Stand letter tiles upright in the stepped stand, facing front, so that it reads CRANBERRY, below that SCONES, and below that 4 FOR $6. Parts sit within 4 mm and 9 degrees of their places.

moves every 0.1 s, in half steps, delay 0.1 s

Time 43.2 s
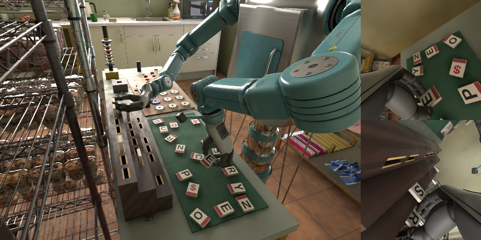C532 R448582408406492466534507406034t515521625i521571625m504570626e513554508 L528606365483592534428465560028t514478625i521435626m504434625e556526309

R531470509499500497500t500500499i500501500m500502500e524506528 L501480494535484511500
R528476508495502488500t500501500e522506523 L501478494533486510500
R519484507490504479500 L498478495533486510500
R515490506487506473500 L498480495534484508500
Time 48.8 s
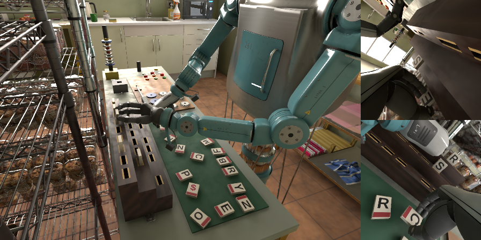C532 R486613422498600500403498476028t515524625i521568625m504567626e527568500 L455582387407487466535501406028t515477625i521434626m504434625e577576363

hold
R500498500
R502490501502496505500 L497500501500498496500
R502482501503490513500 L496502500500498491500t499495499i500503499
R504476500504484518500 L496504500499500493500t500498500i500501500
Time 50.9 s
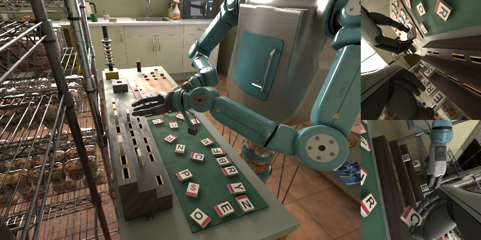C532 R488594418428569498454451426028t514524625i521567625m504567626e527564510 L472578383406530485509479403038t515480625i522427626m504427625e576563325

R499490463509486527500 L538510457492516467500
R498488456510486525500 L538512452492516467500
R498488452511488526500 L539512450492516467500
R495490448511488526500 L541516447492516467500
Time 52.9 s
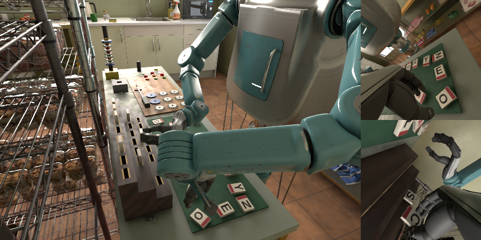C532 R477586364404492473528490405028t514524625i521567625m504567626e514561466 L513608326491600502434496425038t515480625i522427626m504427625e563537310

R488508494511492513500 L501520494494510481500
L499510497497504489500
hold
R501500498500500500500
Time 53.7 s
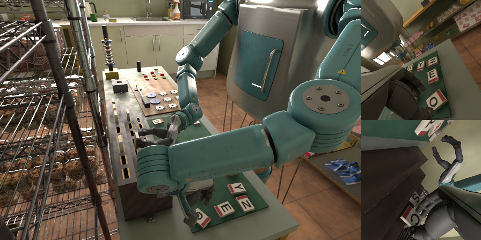C532 R475588362407485468533498405028t514524625i521567625m504567626e513560465 L514612325503600500430502429038t515480625i522427626m504427625e556539316

R503518499 L501532498
R500512500 L501526498
R503508504 L500518500
R503504506501500498500 L500510500t500497500i500505500m500503500
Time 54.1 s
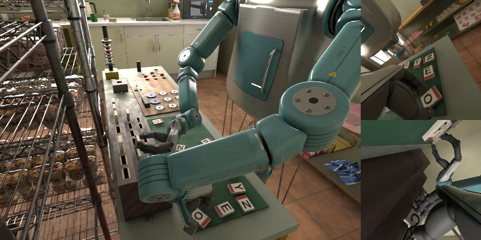C532 R475591363407481467533498406028t514524625i521567625m504567626e515561463 L514617325504600500430502429038t515479624i522427626m504427625e555541319

R501502503506500492500 Lt500495500i500507500m500505500
R495504497512502486500 Li500507500m500505500
Lt500495500i500507500m500505500
L502500501t499500500i500502500m500505500
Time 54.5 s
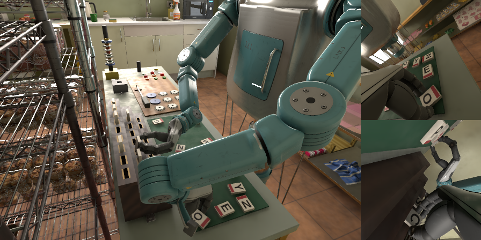C532 R475592363406489467533501406028t514524625i521567625m504567626e514561465 L514618324503600499430502429030t515477625i522433626m504432625e555541319

R500500500501500498500 L502484501m500505500
L502470501t500497500i499505499m500501500
L500474500500500500500t501492498i499506498m500500499
hold
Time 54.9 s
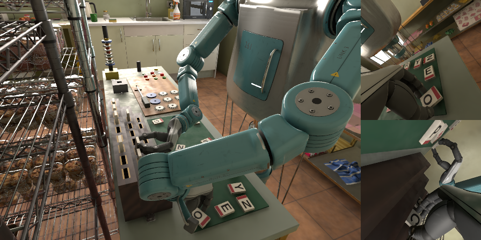C532 R475592363406490467533501405028t514524625i521567625m504567626e514561466 L514613325503600499430502429029t515478625i521435626m504434626e556539316

L500498500t501492499i500505499m500501499
Li500506499
hold
R499502497504500497500 L500496500500500504500
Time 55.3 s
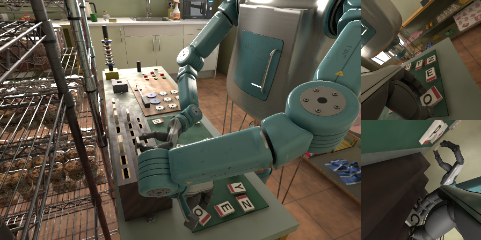C532 R475592363406490467533501406028t514524625i521567625m504567626e514561466 L514613325503600500430502429028t515477625i521435626m504434625e556539316

R497502496505500494500t500504499m500498500e492492498 L500490500500498509500
R497502496505500496500t500502500i500499500m500499500 L502484501501498516500
R498504499t500499500i500501500m500501500 L503478504501498521500
R500504500501500498500t500499500i500502500m500501500 L502476505501498523500
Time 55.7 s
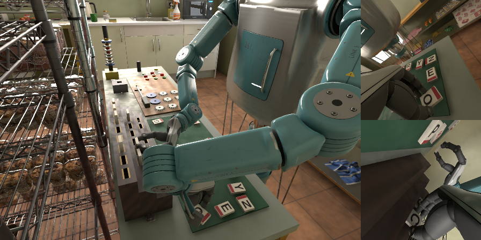C532 R474593362406493467533503406029t514523625i521568625m504568626e513560465 L514610325492600499431494428028t515477625i521435626m504434625e564538310

R504500502t500498500i500502500m500502500 L501478507503498524500e546484463
R507496504t500498500i500503500m500503500 L497480510503496524500
R512490506i500502500 L496480512503496524500
R524478510m500502500 L495480513505498525500
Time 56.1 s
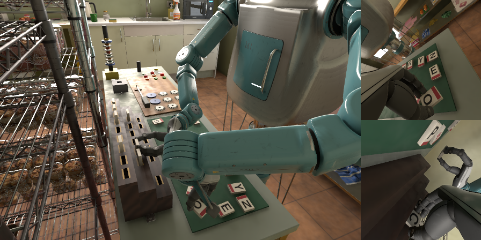C532 R475592362406494467533503406034t514521625i521570625m504570626e513560467 L513606327477597500434485426028t515477625i521435626m504434625e573535303

R532472512503500499500t501499500i500502500m500502499 L495482513505498525500
R527476509511502497500i500502500m500503499 L494484517505498525500
R516484508519504494500i500502500 L493486519505498525500
R513490509522504491500m500501500 L490488520506496523500
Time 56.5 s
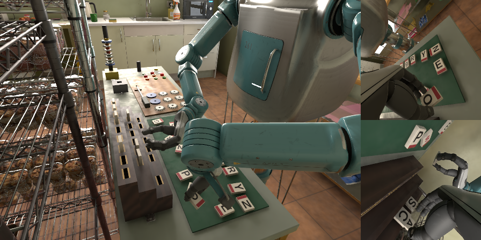C532 R481587365405498468532507406037t515521625i521573625m504573625e511560471 L511602330459591503439475425028t515477625i521435626m504434625e581534299

R516492513526502489500 L489490521506496523500
R519492519530502486500 L488490523508496524500
R521492524532504483500 L489490526508496524500
R521496529532504481500 L488490528509496522500
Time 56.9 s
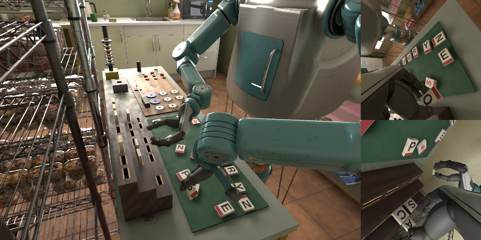C532 R484586368405512471531523408038t515521625i521573625m504573625e507555472 L508599335444582505446468422028t515477625i521435626m504434625e587535298

R523498534533504479500e469464500 L484492530509496522500
R522500541532502476500e469462504 L484494530510494523500
R522502545531500475500e474464511 L483494532510494523500
R521502547527500474500 L483492534511494522500
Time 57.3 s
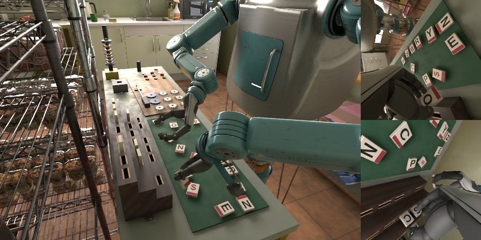C532 R489586376408533477535539415038t515520625i521573625m504573625e500548474 L505597341430571508455466418028t515477625i521435626m504434625e590537298

R519504550525498473500 L483494538511492522500
R515508555526496471500 L482496540511490522500
R514510557525492470500 L480496539512490520500
R513512558522490471500 L480496539513490518500
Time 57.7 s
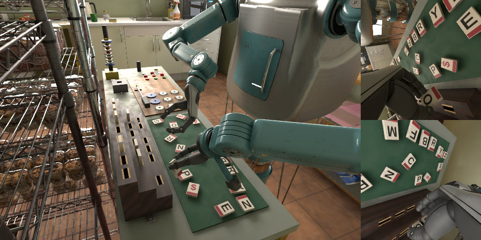C532 R494588388418555483546547425038t515520625i521573625m504573625e496541480 L500595350420559509466466412028t515477625i521435626m504434625e592540300

R511514557520488470500 L479496541513490518500
R506516557520486470500 L479496541513488518500
R505518556520484470500 L480498539511488517500
R503518555517482471500 L480498539512486515500
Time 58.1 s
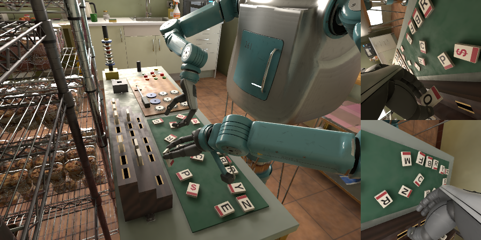C532 R497592400433573485563545437038t515520625i521573625m504573625e493534489 L495594358412547507478471407028t515477625i521435626m504434625e592546303

R502518553516480472500 L480498539514486516500
R501520550516478472500 L482498540515486515500
R500520547515476472500 L482500536513484514500
R498520544514474473500 L481500533511484513500
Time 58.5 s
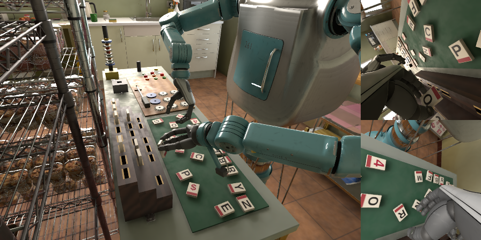C532 R498597413454588486582536456038t515520625i521573625m504573625e493529496 L490593367406535500492480402028t515477625i521435626m504434625e592554309

R497520541513474475500 L481502533511484513500
R497522537512472477500 L481502528511482513500
R497522532514472478500 L480502526512480511500
R499522529514470478500 L481504524512480511500
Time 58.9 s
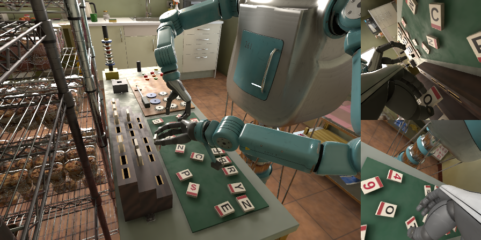C532 R498601420471595487593525474038t515520625i521573625m504573625e493529496 L486593372404528492504488401028t515477625i521435626m504434625e596566322

R498522526513470480500 L482506522512480511500
R496522521512470481500 L482508518511480510500
R496522516514468482500 L482506513511480510500
R496522512515468483500 L484508510509478509500
